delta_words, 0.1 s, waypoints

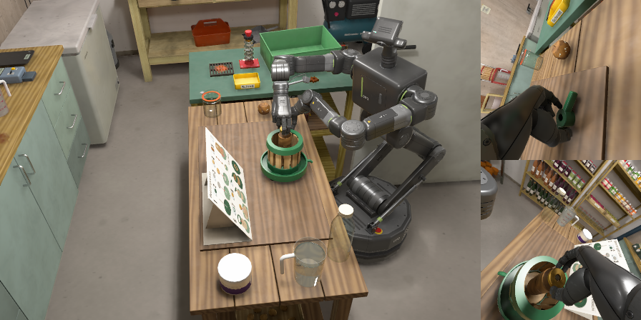R 142 1050 1394, 0 100 0, 1 0 -100, 36, tips 15 20 124, 24 71 125, 6 71 125, -10 42 56, -22 42 51. L 166 1252 1648, -22 94 -27, 77 0 -64, 28, tips 15 -17 125, 15 -77 125, 7 -43 74, -10 -40 66, -22 -39 59. Base. Camera 1286, -2 66 75, 100 4 0

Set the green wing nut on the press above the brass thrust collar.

R right 0 tipaway 0 close 15t502517497i499492498m500492497r500500500l500500500 L right 0 close 2t500496500i500502500m500500500l500500500 B500500500
